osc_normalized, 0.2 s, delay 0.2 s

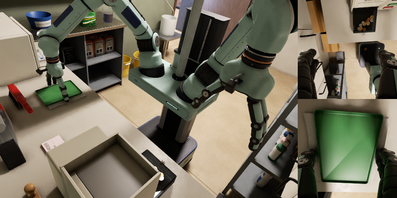R 613 -337 25, 0 0 -100, -4 -100 0, 152, tips 0 -92 177, 15 91 178, -15 90 178. L 490 478 363, 0 0 -100, 0 -100 0, 152, tips 0 92 177, 15 -91 178, -15 -91 178. Camera 929 564 706, -61 -50 -62, -70 70 12

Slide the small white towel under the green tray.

[0.000, -0.001, 0.062, 0.000, 0.000, 0.000, -1.00, 0.000, 0.000, 0.000, 0.000, 0.000, 0.000, 0.000, -0.017, 0.003, 0.000, 0.000, 0.000, 0.000, 0.000, 0.000, -1.00, 0.000, 0.000, 0.000, 0.000, 0.000, 0.000, 0.000, 0.000, 0.000]
